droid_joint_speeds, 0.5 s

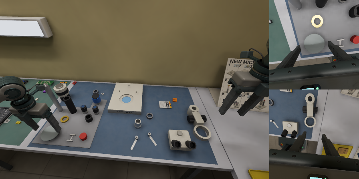R joints 125 64 -114 125 -73 88 -122, 461 -341 214, 0 0 -100, 0 -100 0, 60. L joints 77 85 -85 126 84 -84 41, 416 466 49, 0 0 -100, 0 -100 0, 106. Torso joints 598. Base. Camera 137 8 578, 75 7 -65, 9 -100 0

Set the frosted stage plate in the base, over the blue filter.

[0.00, 0.00, 0.00, 0.00, 0.00, 0.00, 0.00, 0.53, -0.04, -0.01, -0.02, 0.00, -0.04, 0.05, 0.01, 0.17, 0.000, 0.000, 0.000, 0.000]
